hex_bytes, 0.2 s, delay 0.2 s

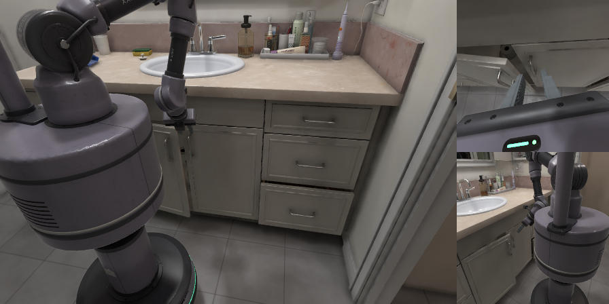R -185 469 890, -1 77 63, 100 0 1, 33. Camera 1043, -2 55 84, 100 3 0

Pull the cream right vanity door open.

7717FD8AC800800800B33
